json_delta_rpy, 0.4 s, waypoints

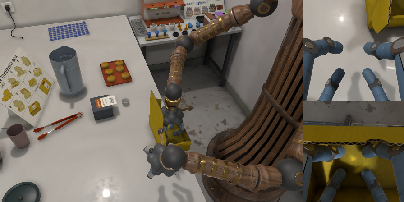R 613 -24 769, 4 -1 -100, 67 75 2, 51, tips 0 -34 176, 33 1 176, 0 37 178, -37 0 178. L 741 221 893, 2 -52 -85, -75 -57 33, 58, tips 0 39 179, 39 0 179, 0 -39 178, -39 0 179. Base. Camera 919 797 1836, -18 -70 -69, -97 25 0

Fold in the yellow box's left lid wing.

{"right": {"position": {"x": 0.1, "y": -0.3, "z": -8.3}, "rotation": {"roll": 0.6, "pitch": -0.9, "yaw": -0.2}, "grip": 0.30, "thumb": {"thumb_x": 0.0, "thumb_y": -5.0, "thumb_z": 2.0}, "index": {"index_x": 4.6, "index_y": -0.3, "index_z": 2.1}, "middle": {"middle_x": 0.0, "middle_y": 1.3, "middle_z": 0.1}, "ring": {"ring_x": -2.0, "ring_y": 0.0, "ring_z": 1.0}}, "left": {"position": {"x": -19.5, "y": -38.2, "z": -2.5}, "rotation": {"roll": -1.8, "pitch": 2.5, "yaw": 5.2}, "grip": 0.31, "thumb": {"thumb_x": 0.0, "thumb_y": 1.0, "thumb_z": 0.0}, "index": {"index_x": 0.4, "index_y": 0.0, "index_z": 0.1}, "middle": {"middle_x": -0.1, "middle_y": -0.3, "middle_z": 0.1}, "ring": {"ring_x": -0.4, "ring_y": 0.0, "ring_z": 0.1}}, "base": {"forward": -0.1, "left": 0.0, "turn_left": 0.0}}
